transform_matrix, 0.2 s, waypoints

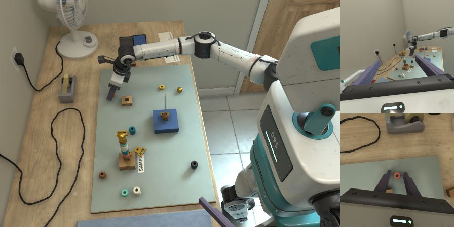R 646 -485 32, 36 -10 -93, -26 -97 0, 46. L 424 175 293, 56 -83 -7, -83 -55 -6, 128. Base. Camera 488 386 1015, -7 -60 -80, -99 11 1
right matrix: 0.897 -0.257 0.358 0.646 -0.239 -0.966 -0.096 -0.485 0.371 0.001 -0.929 0.032; gripper: 0.046
left matrix: -0.010 -0.830 0.557 0.424 -0.091 -0.554 -0.827 0.175 0.996 -0.059 -0.070 0.293; gripper: 0.128
base: 0.000 0.000 0.000

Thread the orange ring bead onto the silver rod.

right matrix: 0.898 -0.256 0.358 0.646 -0.237 -0.967 -0.095 -0.485 0.371 0.001 -0.929 0.031
left matrix: -0.010 -0.830 0.558 0.424 -0.091 -0.554 -0.827 0.174 0.996 -0.059 -0.070 0.293
